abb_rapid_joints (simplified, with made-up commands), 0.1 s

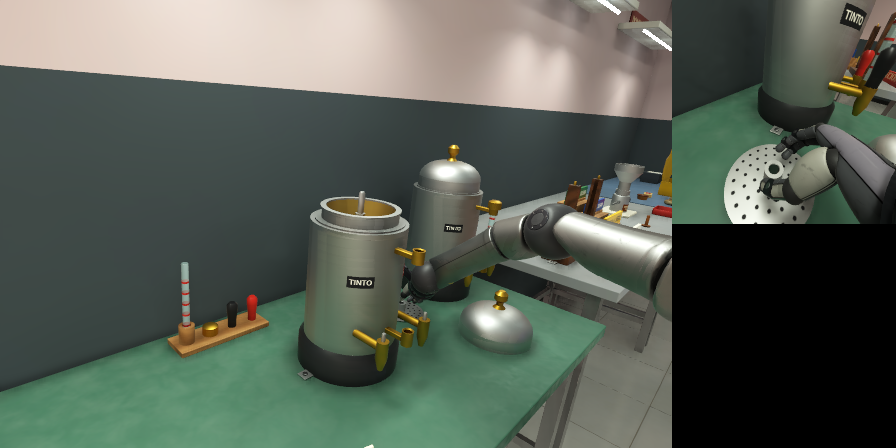R joints 96 51 24 53 63 37 -18, 557 -596 35, 59 -19 -79, -30 -95 0, 36, tips 13 15 104, 20 64 105, 6 64 105, -9 34 55. Torso joints 695. Base. Camera 279 382 525, 43 -86 -29, -88 -46 7
MoveAbsJ [96.1,50.7,24.2,52.8,62.9,36.7,-18.1], v10, fine, tool0;
g_MoveTo 36.1;
Set_thumb [12.6,15.2,104.3];
Set_index [20.0,63.9,105.4];
Set_middle [5.7,63.9,105.1];
Set_ring [-8.6,33.7,55.3];
Set_torso [695.2];
Set_base [0.0,0.0,0.0];

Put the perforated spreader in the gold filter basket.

MoveAbsJ [92.5,49.4,24.8,50.1,63.6,35.2,-17.0], v150, fine, tool0;
g_MoveTo 36.6;
Set_thumb [12.6,15.3,104.3];
Set_index [19.7,64.3,105.0];
Set_middle [5.7,64.0,105.1];
Set_ring [-8.6,33.2,54.7];
Set_base [0.2,0.0,0.0];
